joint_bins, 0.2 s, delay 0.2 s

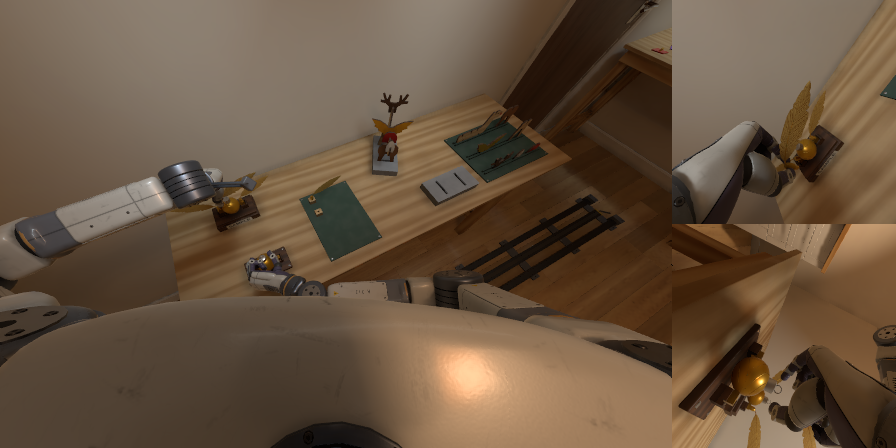R joints 27 8 -98 92 -54 -29 4, 325 235 87, 86 43 -26, -45 89 -2, 22, tips 15 21 124, 15 73 126, 7 43 74, -10 40 66, -21 39 59. L joints 34 69 -55 129 25 -86 69, 450 344 197, -5 22 -97, -96 -28 -1, 0, tips 16 -36 124, 16 -58 125, 7 -45 62, -10 -43 56, -22 -41 51. Torso joints 831. Base. Head 3 62. Camera 114 3 718, 47 3 -88, 5 -100 0

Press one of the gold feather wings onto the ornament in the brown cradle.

132 128 127 135 138 123 121 60 128 128 128 128 128 128 128 128 128 128 128 128 128 128 128 128 128 128 128 128 128 128 0 128 128 128 128 128 128 128 128 128 128 128 128 128 128 128 128 128 128 128 128 128
